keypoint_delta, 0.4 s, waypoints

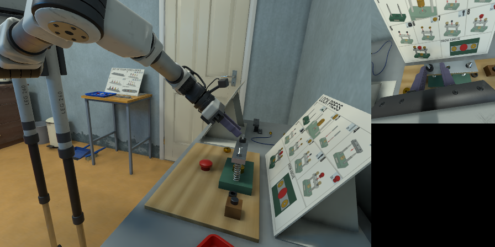R 168 198 590, 77 62 -16, -21 1 -98, 34. Base. Camera 352, 1 29 96, 100 -4 0

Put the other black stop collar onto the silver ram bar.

R502476520467517401403516423
